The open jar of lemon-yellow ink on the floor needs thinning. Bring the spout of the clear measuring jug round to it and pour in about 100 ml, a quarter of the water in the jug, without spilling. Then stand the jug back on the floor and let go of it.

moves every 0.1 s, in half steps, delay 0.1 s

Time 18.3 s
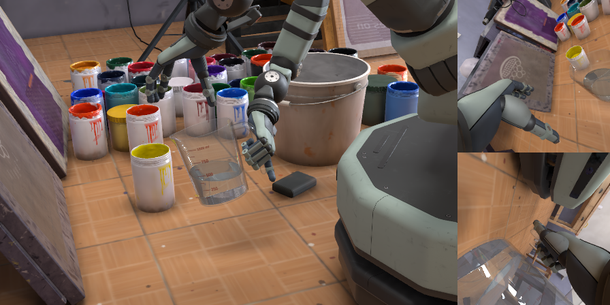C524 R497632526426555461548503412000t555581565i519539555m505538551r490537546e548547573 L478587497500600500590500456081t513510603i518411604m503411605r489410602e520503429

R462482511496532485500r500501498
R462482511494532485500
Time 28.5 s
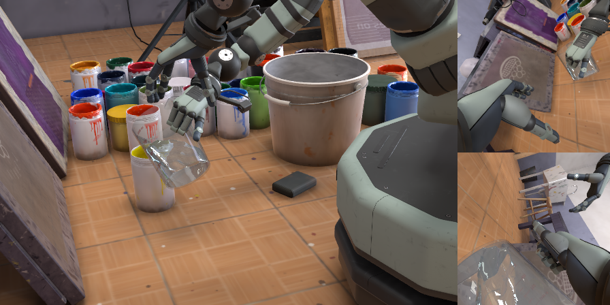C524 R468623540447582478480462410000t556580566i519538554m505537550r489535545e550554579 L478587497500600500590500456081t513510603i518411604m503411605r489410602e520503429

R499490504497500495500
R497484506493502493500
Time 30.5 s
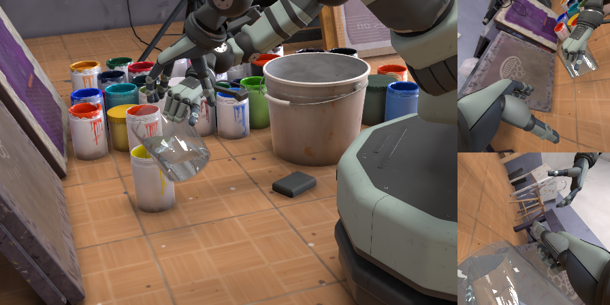C524 R467619542456584468474454415000t556580566i519538554m504537550r489535544e551558581 L478587497500600500590500456081t513510603i518411604m503411605r489410602e520503429

R500494502498500498500
hold
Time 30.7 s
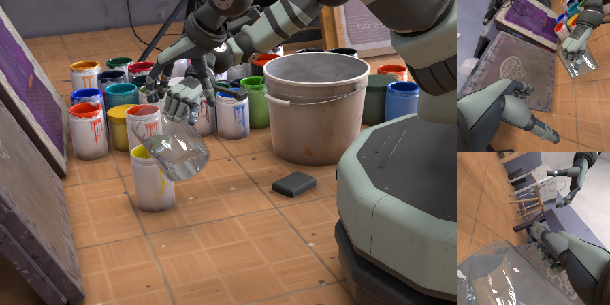C524 R467619542456584468474454415000t556580566i519538554m504537550r489535544e551558581 L478587497500600500590500456081t513510603i518411604m503411605r489410602e520503429

R502494500
R500492502500500500500
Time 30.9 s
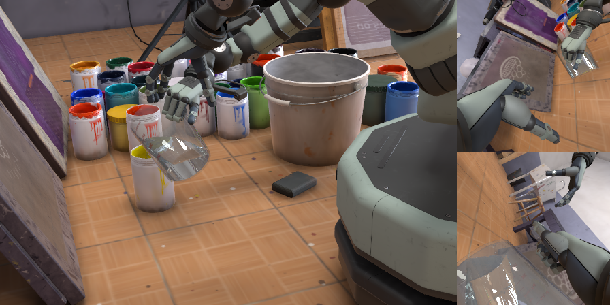C524 R467619542457584467474453416000t556580566i519538554m504537550r489535544e551559581 L478587497500600500590500456081t513510603i518411604m503411605r489410602e520503429

R500492502
R500494502500500500500
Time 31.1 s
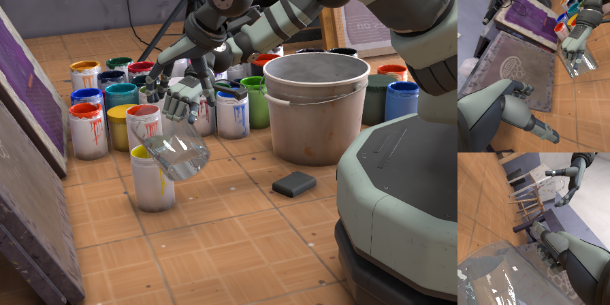C524 R467618542457584467474453416000t556580566i519538554m504537550r489535544e551559581 L478587497500600500590500456081t513510603i518411604m503411605r489410602e520503429

R502492500500500500500
hold
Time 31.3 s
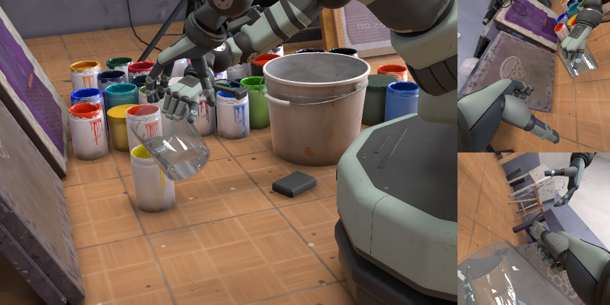C524 R467618542457584467474453416000t556580566i519538554m504537550r489535544e551559581 L478587497500600500590500456081t513510603i518411604m503411605r489410602e520503429

R500494500500500500500
R502500498504500503500
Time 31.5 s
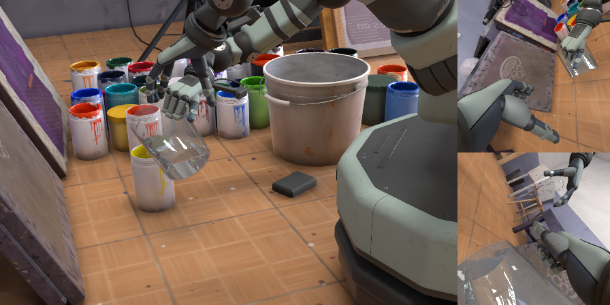C524 R467618542457584466473452416000t556580566i519538554m504537550r489536544e551559581 L478587497500600500590500456081t513510603i518411604m503411605r489410602e520503429

R505508493509498505500
R510516487517500510500
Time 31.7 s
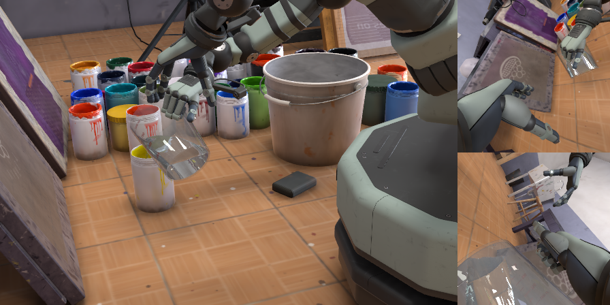C524 R467618542457584467474453416000t556580566i519538554m504537550r489535544e551559581 L478587497500600500590500456081t513510603i518411604m503411605r489410602e520503429

R512522484522500515500
R514522486524500517500
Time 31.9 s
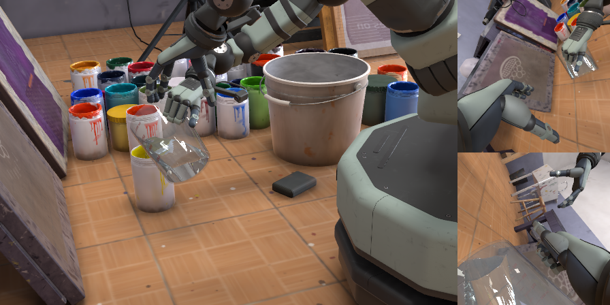C524 R467620541454584471475456414000t556580566i519538554m504537550r489535544e551556580 L478587497500600500590500456081t513510603i518411604m503411605r489410602e520503429

R514522486524500517500
R512520486524500517500
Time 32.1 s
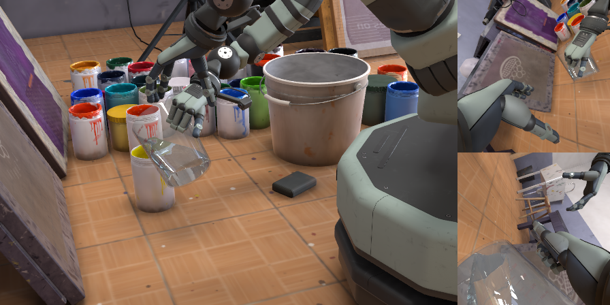C524 R469623540449583478478462410000t556580566i519538554m504537550r489535544e550553578 L478587497500600500590500456081t513510603i518411604m503411605r489410602e520503429

R512518484526500518500
R517522480528500518500
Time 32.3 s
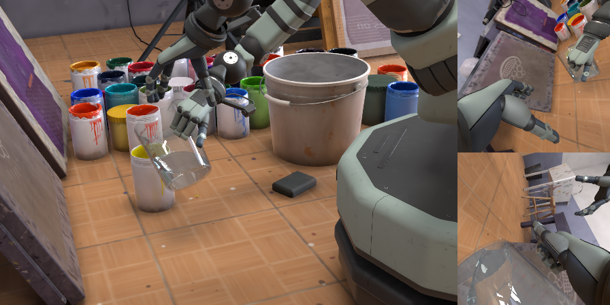C524 R470625538443581484480468407000t556580566i519538554m504537550r489536544e549550577 L478587497500600500590500456081t513510603i518411604m503411605r489410602e520503429

R521526477530500518500
R524528475529500520500
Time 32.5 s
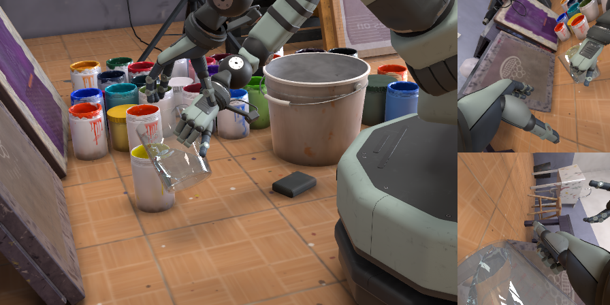C524 R471628537438578492482476405000t556580566i519538554m504537550r489535544e548547574 L478587497500600500590500456081t513510603i518411604m503411605r489410602e520503429

R524528475529498522500
R521530477529498522500
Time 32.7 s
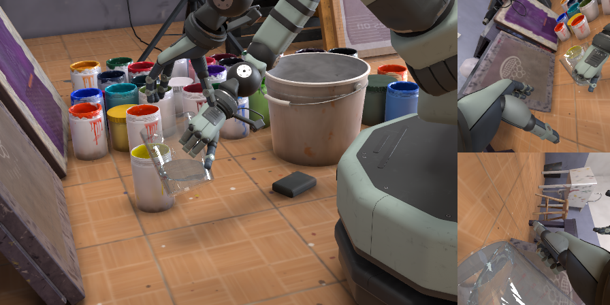C524 R473631534433574500483485403000t556580566i519538554m504537550r489535545e547545570 L478587497500600500590500456081t513510603i518411604m503411605r489410602e520503429

R519530476531500521500
R521532479531500521500
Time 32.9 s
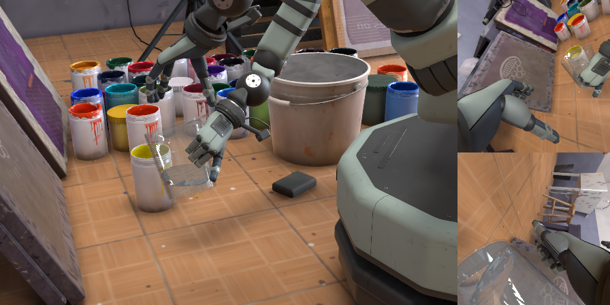C524 R475634532427568507485494401000t556580566i519538554m504537550r489535545e546545567 L478587497500600500590500456081t513510603i518411604m503411605r489410602e520503429

R521530479529500522500
R519532480529500522500e492532485
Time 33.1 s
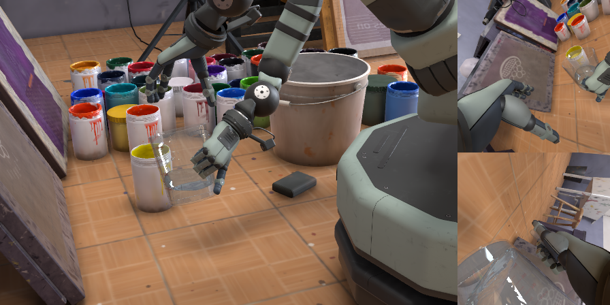C524 R477638530422561514485504401000t556580566i519538554m504537550r489535545e544546562 L478587497500600500590500456081t513510603i518411604m503411605r489410602e520503429

R517532480529500520500e495538493
R514526486526500518500e498536500 Le499502504
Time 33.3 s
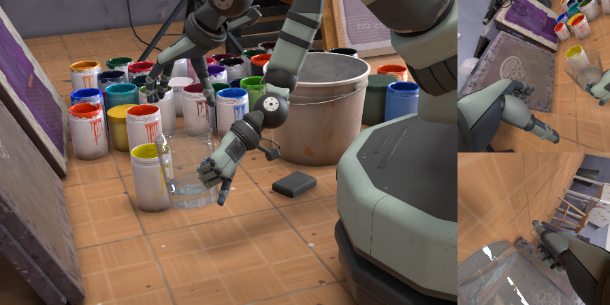C524 R478641528417553519485512402000t556580566i519538554m504537550r489535545e543548560 L478587497500600500590500456081t513510603i518411604m503411605r489410602e520503429

R514518488520498515500e498532500 Le500500502
R509512495515500510500e498524500 Le498500500
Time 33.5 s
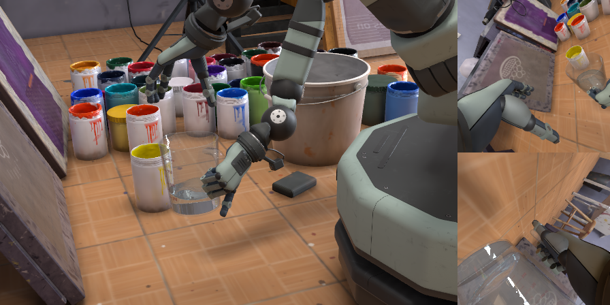C524 R480644527414546524484520403000t556580566i519538554m504537550r489535545e543552560 L478587497500600500590500456081t513510603i518411604m503411605r489410602e520504429

R505508495509500507500
hold
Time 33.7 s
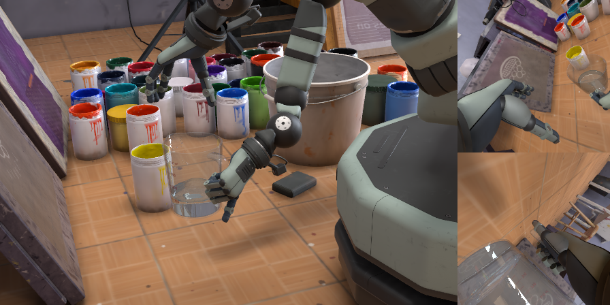C524 R481646526413541526483525405000t556580566i519538554m504537550r489535545e543555561 L478587497500600500590500456081t513510603i518411604m503411605r489410602e520503429

hold
R500496502502500500500
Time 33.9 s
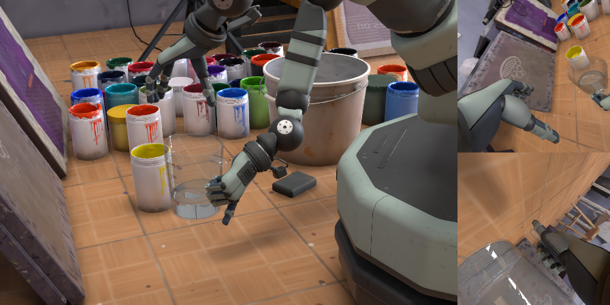C524 R481647526412539526483526405000t556580566i519538554m504537550r489535545e543556560 L478587497500600500590500456081t513510603i518411604m503411605r489410602e520503429

hold
hold
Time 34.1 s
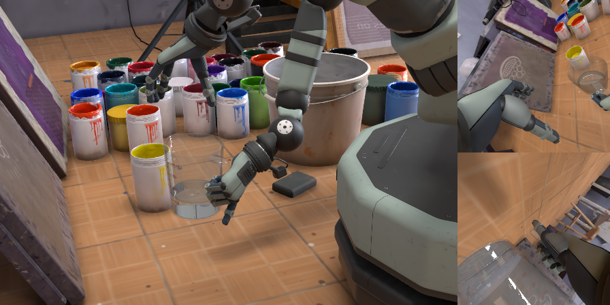C524 R481647526412539527483526405000t556580566i519538554m504537550r489535545e543556560 L478587497500600500590500456081t513510603i518411604m503411605r489410602e520503429

R504508501502500500500
R506522499504500501500
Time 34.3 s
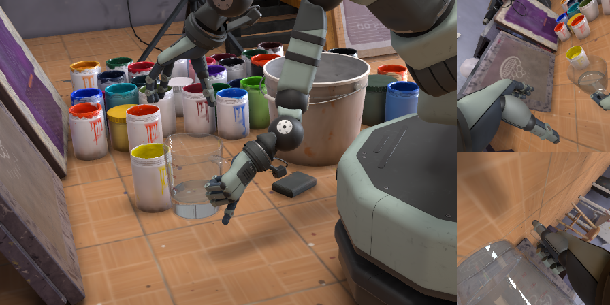C524 R481647526412539527483526405000t556580566i519538554m504537550r489535545e543556560 L478587497500600500590500456081t513510603i518411604m503411605r489410602e520503429

R512544498504498499500
R512558500504498499500
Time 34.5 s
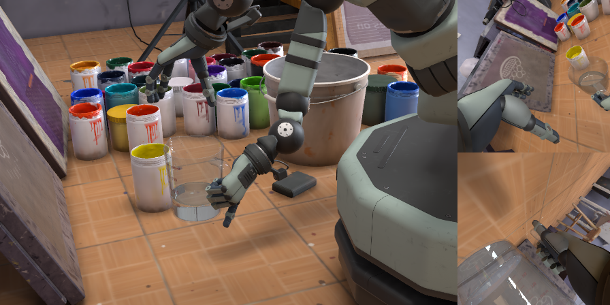C524 R481649526412539527483527405000t556580566i519538554m504537550r489535545e543558559 L478587497500600500590500456081t513510603i518411604m503411605r489410602e520503429

R512556500504498499500
R506540499
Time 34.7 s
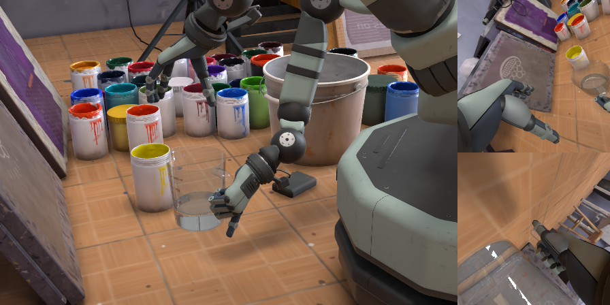C524 R482656526412540527484528405000t556580566i519538554m504537550r489535545e543563558 L478587497500600500590500456081t513510603i518411604m503411605r489410602e520503429

R502524500
R500512500
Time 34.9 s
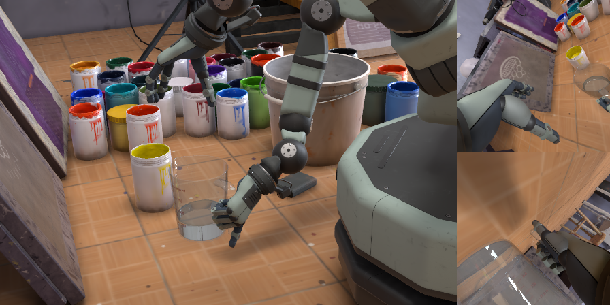C524 R483660526412540526485529406000t556580566i519538554m504537550r489535545e543567557 L478587497500600500590500456081t513510603i518411604m503411605r489410602e520503429

hold
R500498500
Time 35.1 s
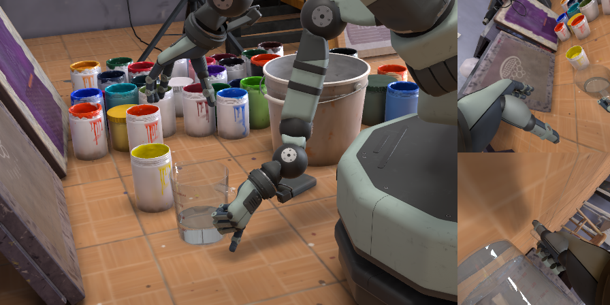C524 R483662526412540526485529406000t556580566i519538554m504537550r489535545e543569557 L478587497500600500590500456081t513510603i518411604m503411605r489410602e520503429

hold
hold
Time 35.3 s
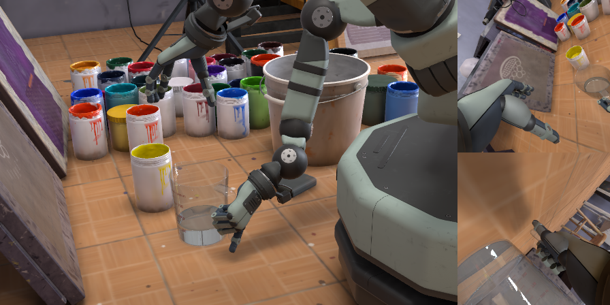C524 R483662526412540526485529406000t556580566i519538554m504537550r489535545e543569557 L478587497500600500590500456081t513510603i518411604m503411605r489410602e520503429

R502498500
R502502500
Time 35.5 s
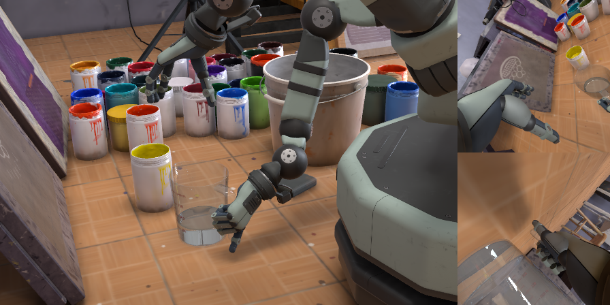C524 R483663526412540526485529406000t556580566i519538554m504537550r489535545e543570557 L478587497500600500590500456081t513510603i518411604m503411605r489410602e520503429

R500506500
R500506500
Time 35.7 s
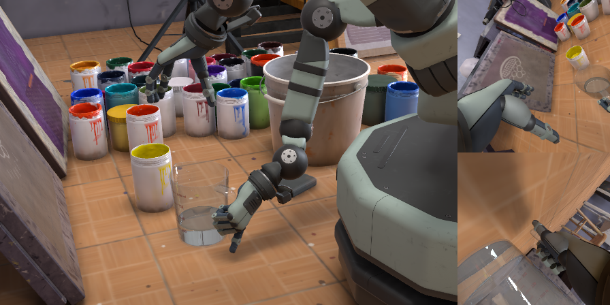C524 R483663526412540527485529406000t556580566i519538554m504537550r489535545e543570557 L478587497500600500590500456081t513510603i518411604m503411605r489410602e520503429

R502496500m500501497
hold
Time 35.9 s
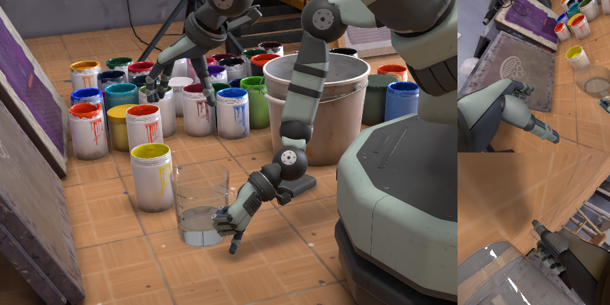C524 R483663526412540527485529406000t556580566i519538554m504537550r489536544e544570557 L478587497500600500590500456081t513510603i518411604m503411605r489410602e520503429

hold
hold
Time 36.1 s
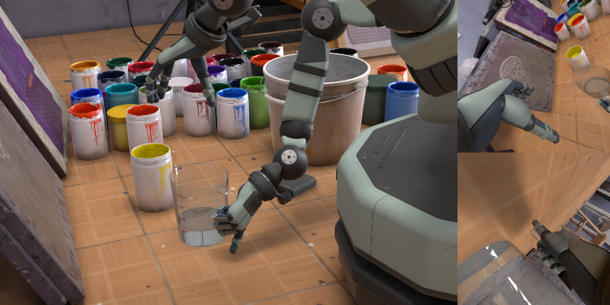C524 R483663526412540527485529406000t556580566i519538554m504537550r489535544e543570557 L478587497500600500590500456081t513510603i518411604m503411605r489410602e520504429

hold
hold
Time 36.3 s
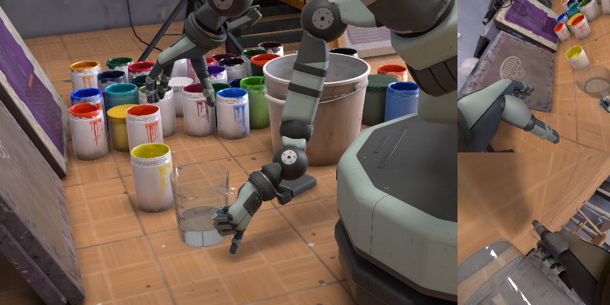C524 R483663526412540527485529406000t556580566i519538554m504537550r489535544e543570557 L478587497500600500590500456081t513510603i518411604m503411605r489410602e520504429

R500498500500500500500i501500497r500501498
Ri500501507m500500508r501499508
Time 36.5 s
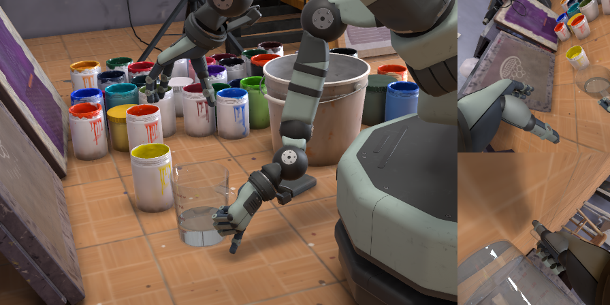C524 R483663526412540527485529406000t556580566i519538554m504537550r489535544e543570557 L478587497500600500590500456081t513510603i518411604m503411605r489410602e520503429

Ri500512525m500509530r501506529
Ri500527532m500530541r500524541
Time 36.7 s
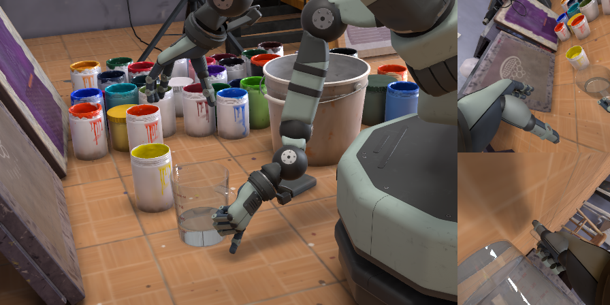C524 R483663526412540526485529405000t556580566i519538556m504537551r489535546e543570557 L478587497500600500590500456081t513510603i518411604m503411605r489410602e520503429

Rm500532532r499531534
hold
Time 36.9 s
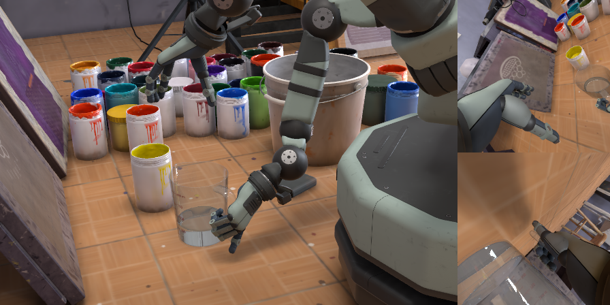C524 R483663526412540527485529406000t555580567i519547578m504544579r490539572e543570557 L478587497500600500590500456081t513510603i518411604m503411605r489410602e520503429

Ri501509502m499512503
Rm500505501r500505501
